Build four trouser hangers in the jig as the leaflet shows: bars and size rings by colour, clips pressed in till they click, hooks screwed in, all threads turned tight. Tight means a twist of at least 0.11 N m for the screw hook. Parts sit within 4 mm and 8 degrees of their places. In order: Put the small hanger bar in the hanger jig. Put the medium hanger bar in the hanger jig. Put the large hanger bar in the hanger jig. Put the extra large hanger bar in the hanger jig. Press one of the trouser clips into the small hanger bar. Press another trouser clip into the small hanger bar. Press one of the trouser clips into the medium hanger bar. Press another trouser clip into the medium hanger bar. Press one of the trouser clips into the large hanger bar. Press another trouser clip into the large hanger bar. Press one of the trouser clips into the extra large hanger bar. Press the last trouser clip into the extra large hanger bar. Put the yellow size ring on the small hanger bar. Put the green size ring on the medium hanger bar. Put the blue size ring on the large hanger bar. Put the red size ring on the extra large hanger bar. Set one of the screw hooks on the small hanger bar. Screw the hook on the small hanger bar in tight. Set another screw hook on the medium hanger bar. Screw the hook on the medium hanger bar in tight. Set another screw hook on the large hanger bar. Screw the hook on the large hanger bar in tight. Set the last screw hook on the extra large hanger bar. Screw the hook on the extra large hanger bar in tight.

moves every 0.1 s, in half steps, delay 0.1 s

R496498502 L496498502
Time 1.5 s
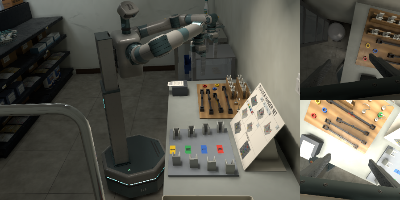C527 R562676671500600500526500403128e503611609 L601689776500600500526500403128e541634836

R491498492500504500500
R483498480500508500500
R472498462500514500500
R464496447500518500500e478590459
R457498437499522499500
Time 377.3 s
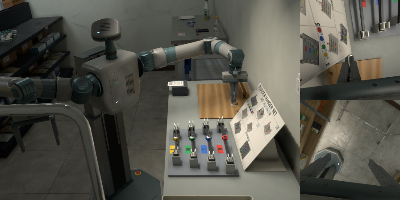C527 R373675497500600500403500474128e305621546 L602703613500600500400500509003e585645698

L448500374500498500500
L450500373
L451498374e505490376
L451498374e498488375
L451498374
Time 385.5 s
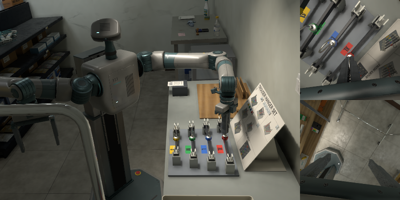C527 R373675497500600500403500474128e304621546 L579714557500600500579500561003e585649642

L499502504500592500500
L500502503500548500500
hold
hold
hold
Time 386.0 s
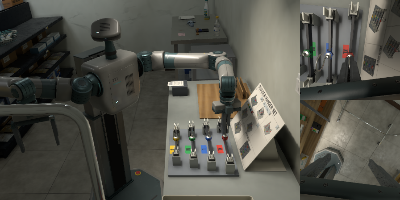C527 R373675497500600500403500474128e304621546 L579714557500600500599500514003e585650642

hold
L500502503500500500519
hold
hold
L500498503
L499498504500474500538
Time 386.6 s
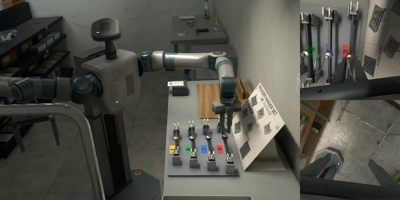C527 R373675497500600500403500474128e304621546 L579715557500600500599500514022e585650642

L500498503500430500500e500496503
Re501502496 L500498503500392500500
L500498503500372500500e498494496
L499500501500366500500
L499496501499364499500
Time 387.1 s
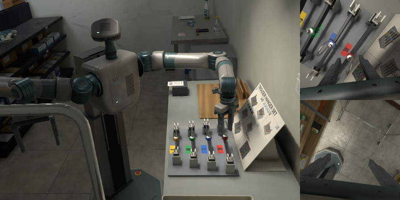C527 R373675497500600500403500474128e304621546 L579715558500600500572500570060e585650642

L500496503500364500500
L500498503500364500500e500496500
L500498503500364500500
L500498503500364500500
L499500504500364500500e500498500
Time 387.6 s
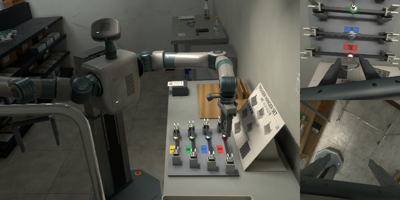C527 R373675497500600500403500474128e304621546 L579714557500600500477500597060e585649642

L500500503500364500500
L500498503500364500500
L500500503500364500500e498496493
L500498503500364500500
L500498503500364500500
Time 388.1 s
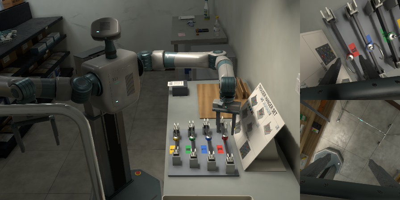C527 R373675497500600500403500474128e304620546 L579715557500600500405500531060e585649642

L499496501500364500500e498494496
L500498503500364500500
L500498503500364500500
L500498503499364501500
L500498503499364501500e500496500
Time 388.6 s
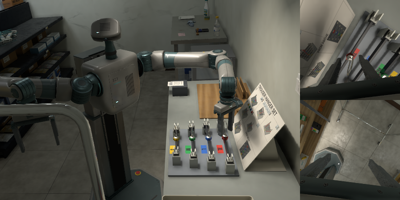C527 R373675497500600500403500474128e304621546 L579715557500600500425501434060e585648642

L500498503500364500500
L500498503500364500500
L497498503500364500500e498494496
L497498503500364500500
L500498503500364500500
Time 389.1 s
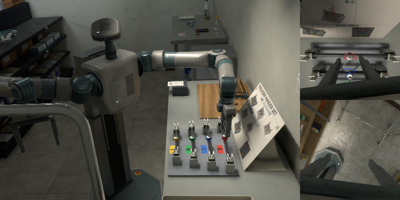C527 R373675497500600500403500474128e304621546 L579715557500600500517500402060e585647642

L500498503500364500466
L500498503500364500500e500494503
L500498503499390499500
L500498503499434499500
L499500504500472500500
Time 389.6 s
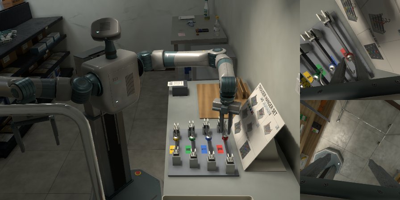C527 R373675497500600500403500474128e304621546 L579714557500600500590500456026e585645642

hold
L500498503500498500474
hold
hold
hold
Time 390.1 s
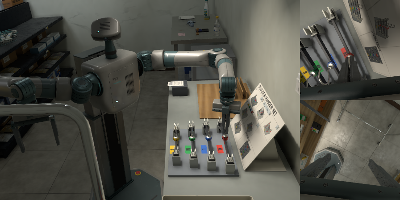C527 R373675497500600500403500474128e304620546 L579714557500600500593500463003e585645642

L499498501500526500500
L499498501500568500500
L499498501499608501500
L500500503499628501500e500506500
L500500503499634501500
